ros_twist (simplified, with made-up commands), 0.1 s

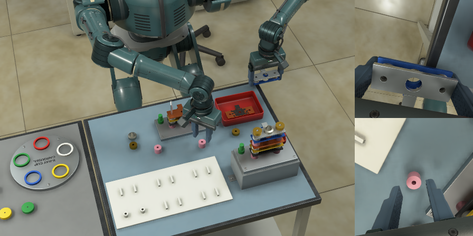R 536 20 51, 0 0 -100, -71 -71 0, 35. L 333 310 25, 0 0 -100, 1 -100 0, 93. Base. Camera 1688 -330 1454, -66 16 -74, 27 96 -3

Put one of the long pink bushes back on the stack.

right_twist: {linear: {x: 0.002, y: -0.008, z: -0.013}, angular: {x: 0.00, y: 0.00, z: 0.00}}
right_gripper: {position: 0.035}
left_twist: {linear: {x: 0.000, y: 0.000, z: 0.000}, angular: {x: 0.00, y: 0.00, z: 0.00}}
left_gripper: {position: 0.083}
cmd_vel: {linear: {x: 0.000, y: 0.000}, angular: {z: 0.00}}
